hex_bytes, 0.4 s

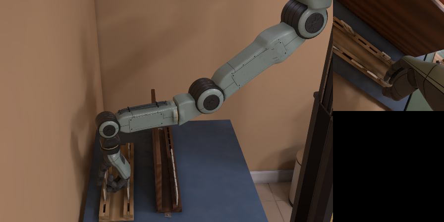R -217 977 1163, -56 83 -3, 83 56 5, 19, tips 19 38 149, 31 76 150, 8 76 150, -13 48 80. Camera 1060, 0 50 86, 100 0 0

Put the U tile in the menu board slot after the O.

7FF8918A9800800800F7F8028598018017B48018007B4801800800800
